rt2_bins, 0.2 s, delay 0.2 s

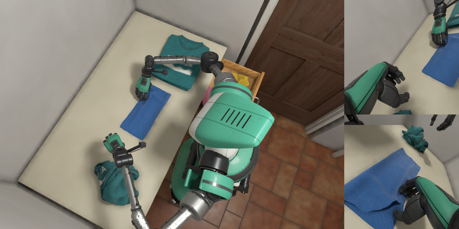R 507 -241 816, -1 1 -100, 7 100 1, 47, tips 15 17 124, 21 78 125, 4 78 125, -13 79 122, -27 81 109. L 510 128 990, 13 -9 -99, -76 63 -16, 32, tips 15 -23 124, 21 -70 126, 4 -70 125, -13 -71 121, -28 -73 109. Base. Camera 188 344 2187, 9 -34 -93, -95 -30 2

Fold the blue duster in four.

0 128 126 128 129 129 128 1 128 123 127 128 128 128 128 132 127 128 129 128 128 131 127 128 128 128 128 128 128 169 128 128 128 128 128 128 128 128 128 128 128 128 128 128 128 128 128 128
